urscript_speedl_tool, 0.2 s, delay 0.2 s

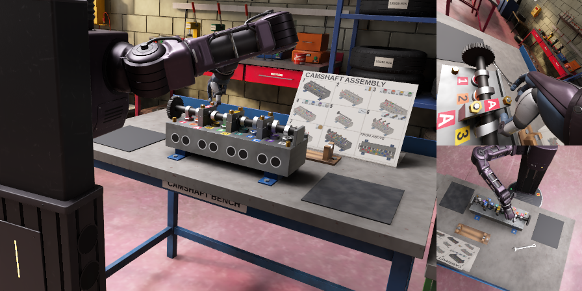R -2 281 1305, -1 100 0, -25 0 97, 33, tips 10 9 94, 13 73 97, 6 36 57, -9 35 50, -18 34 45. Base. Camera 445, 2 31 95, 100 -5 0

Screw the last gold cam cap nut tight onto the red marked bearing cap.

speedl(in_tool([0.008, -0.005, -0.099, 0.00, 0.01, -0.08]), a=5)
rq_move(65)
set_thumb([0.000, 0.000, 0.000])
set_index([-0.001, 0.011, -0.003])
set_middle([0.000, 0.000, 0.000])
set_ring([0.000, 0.001, 0.007])
set_little([0.000, 0.000, 0.000])
set_base([0.000, 0.000, 0.00])
